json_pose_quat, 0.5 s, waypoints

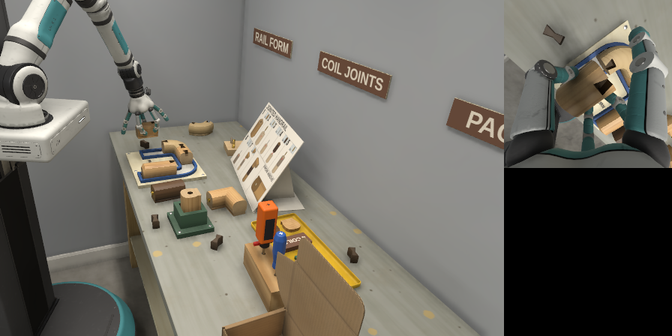R 298 471 915, 20 14 -97, 44 -90 -4, 56, tips 0 -37 146, 90 -29 145, 20 29 146, -20 29 146, -96 -31 142. Base. Camera 639 -1047 1520, 6 89 -45, 100 -3 7
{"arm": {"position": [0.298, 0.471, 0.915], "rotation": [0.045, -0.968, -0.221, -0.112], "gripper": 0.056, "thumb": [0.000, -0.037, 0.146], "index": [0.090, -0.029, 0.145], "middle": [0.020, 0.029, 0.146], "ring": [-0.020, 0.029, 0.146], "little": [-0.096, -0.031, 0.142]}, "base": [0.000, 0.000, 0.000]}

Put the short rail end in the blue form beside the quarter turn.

{"arm": {"position": [0.311, 0.458, 0.864], "rotation": [0.024, -0.973, -0.201, -0.110], "gripper": 0.041, "thumb": [0.000, -0.019, 0.139], "middle": [0.016, 0.015, 0.141], "ring": [-0.016, 0.016, 0.141], "little": [-0.091, -0.029, 0.145]}}
